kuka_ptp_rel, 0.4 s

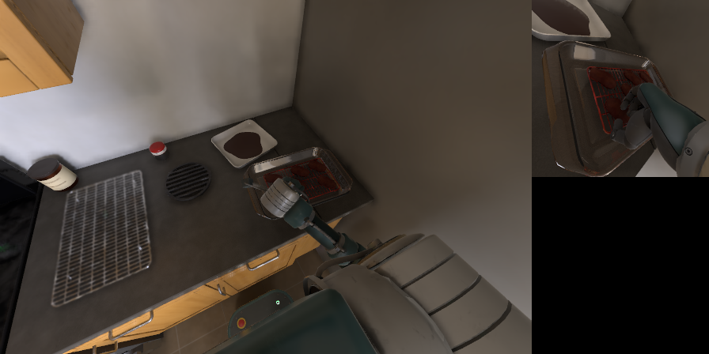R joints -6 26 -17 130 -13 -104 69, 386 -229 950, 0 0 -100, 65 -76 0, 10, tips 18 29 106, 18 65 108, 7 44 74, -10 40 66, -21 39 60. Torso joints 841. Base. Head -25 55. Camera 117 -34 1551, 52 -24 -82, -42 -91 0

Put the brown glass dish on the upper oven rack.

PTP_REL {A1 3.78, A2 5.23, A3 5.25, A4 1.81, A5 9.01, A6 1.80, A7 -6.70}
GRIP(10.8)
